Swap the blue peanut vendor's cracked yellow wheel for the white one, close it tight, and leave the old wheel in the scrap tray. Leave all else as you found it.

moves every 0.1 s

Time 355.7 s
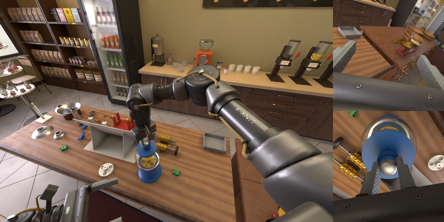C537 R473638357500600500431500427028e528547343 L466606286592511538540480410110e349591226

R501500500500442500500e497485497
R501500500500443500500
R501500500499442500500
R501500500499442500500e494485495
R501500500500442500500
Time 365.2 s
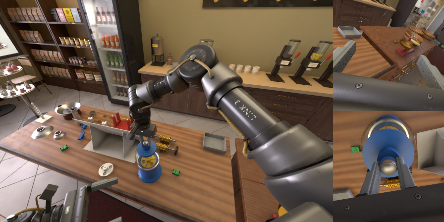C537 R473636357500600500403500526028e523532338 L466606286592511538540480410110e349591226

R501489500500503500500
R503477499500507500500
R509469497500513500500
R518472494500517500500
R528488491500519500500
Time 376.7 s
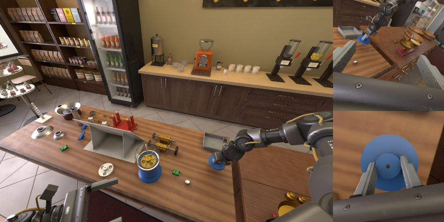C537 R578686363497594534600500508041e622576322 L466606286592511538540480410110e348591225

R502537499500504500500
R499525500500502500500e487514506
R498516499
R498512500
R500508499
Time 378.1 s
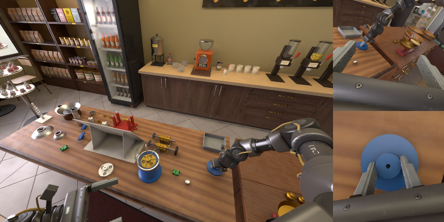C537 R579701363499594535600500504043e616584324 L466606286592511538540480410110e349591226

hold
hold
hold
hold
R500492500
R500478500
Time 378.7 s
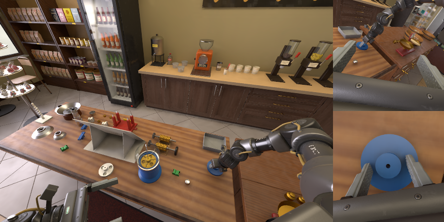C537 R579700362499594535600500504060e616584324 L466606286592511538540480410110e349591226

R496463500500498500540
R490452500500495500540
R480450499500492500540
R469454498500491500540e499477507
R458461498499491500528e486482516
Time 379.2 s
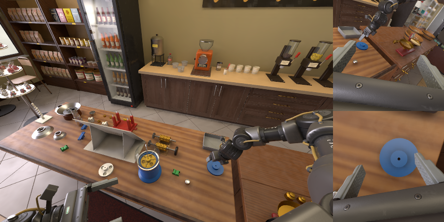C537 R571678362496594535599500513096e621572323 L465606286592511538540480410110e348592226

R451467499499492500500e477486522
R449472498500492500500e471489524
R448473497500492500500
R448473497500492500500
R449473497500492500500
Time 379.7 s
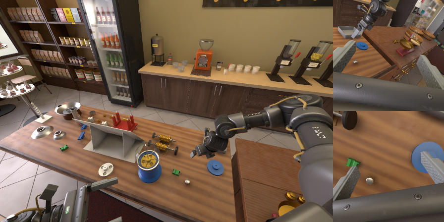C537 R546663361491594534596500527110e607566335 L466606286592511538540480410110e349591226

R449473497500492500500
R449474497499492500500
R448473497499491500500e455481518
R449473497500492500500e454478516
R449473497500492500500e454480514
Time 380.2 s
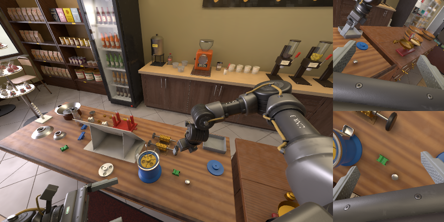C537 R521650360486594532591500541110e586558344 L466607286592511538540480410110e349592225

R448473497500492500500
R449473497500492500500
R449473498500492500500
R450474497500491500500
R449473497500491500500
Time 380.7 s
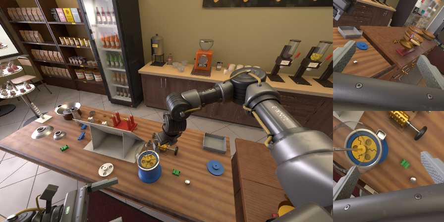C537 R495636358482594529584500554110e563549348 L466606286592511538540480410110e349591226

R451474497500492500500
R453475497500493500500e462482496
R461484498500494500500e467486495
R473498499500495500500
R486507499500496500500
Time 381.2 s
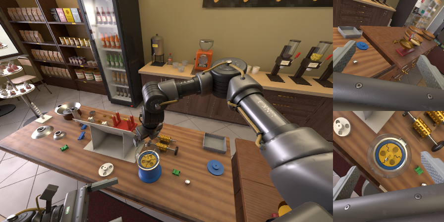C537 R475627357479594527578500563110e546543346 L466606286592511538540480410110e349592226

R495506500
hold
hold
hold
R500510499
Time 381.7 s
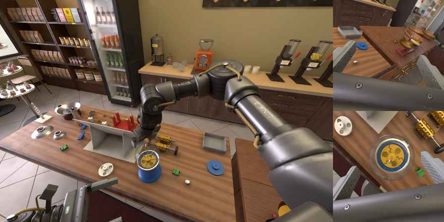C537 R472628357478594526576500565110e544544346 L466606286592511538540480410110e348591226

R500521500
R501529500
R501528500
R501524500
R500519500
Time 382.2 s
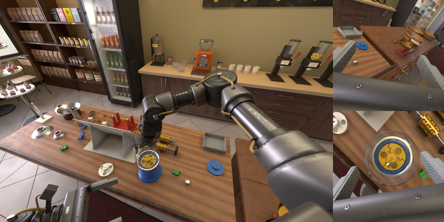C537 R472641357478594526576500565110e543552347 L466606286592511538540480410110e349591225

R500516500
R500514499
R501509500
hold
hold
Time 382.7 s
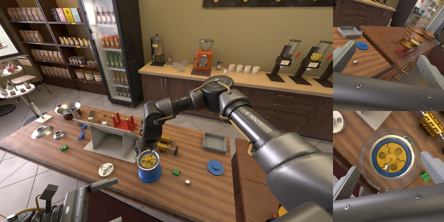C537 R473646357478594526576500565110e543557347 L466606286592511538540480410110e349591226

R500499499500500500477
hold
hold
hold
hold
hold
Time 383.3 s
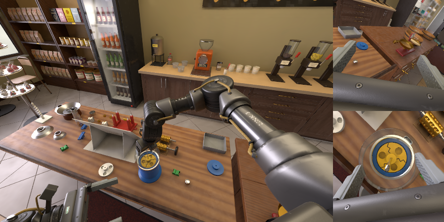C537 R473646357478594526576500565090e543557347 L466606286592511538540480410110e349591226

R500491500
R500480500
R500465501
R500455500
R500446499
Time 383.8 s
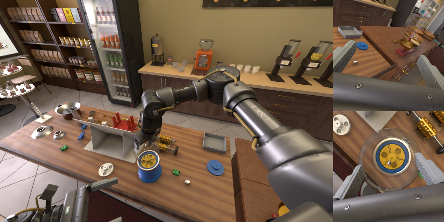C537 R472631357478594526576500565090e544548347 L466606286592511538540480410110e349591226

R500442499e505458495
R500440500e505457493
R501441500500501500500e505452489
R508446501500502500500e510452487
R516454503501504500500e517465491
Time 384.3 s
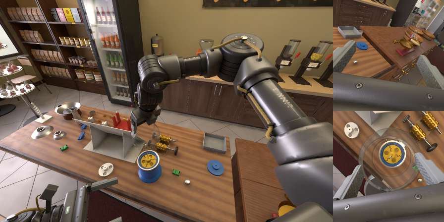C537 R474603357479594527578500563090e547526342 L466606286592511538540480410110e349591226

R531478504500505500500
R544503506500505500500
R552521509500505500500
R552529509500505500500
R552532508500506500500
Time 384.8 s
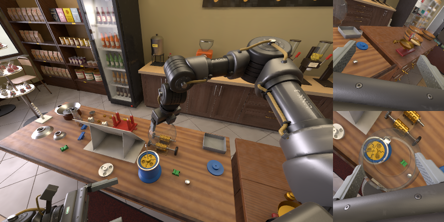C537 R496608360481594529583500556090e566528343 L465606286592511538540480410110e348591225

R551531506500506500500
R550531506500506500500e545522497
R550533506500505500500e543521494
R548535507500505500500e541524493
R546538507499506500500
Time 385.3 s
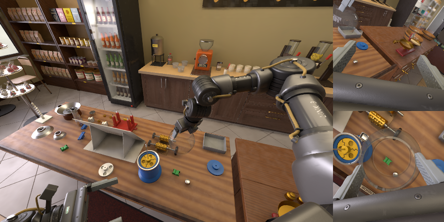C537 R519623364483594531587500548090e588540342 L466606286592511538540480410110e349591226

R541542506499506500500
R537546505500506499500
R532549504501505499500
R527552503500505500500
R522554503500506501500e513531494
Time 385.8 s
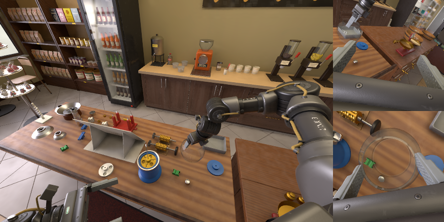C537 R538650367487594531592500539090e602557338 L466606286592511538540480410110e349591226

R518556502500506500500
R511553501501505500500
R506549500500504500500
R502536500500503500500
R500524500500502500500
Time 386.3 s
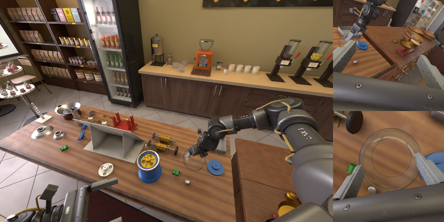C537 R543673367490594533595500531090e602572336 L466606286592511538540480410110e349591225

R499517500
R499513499
R499507499
R500502500
hold
hold
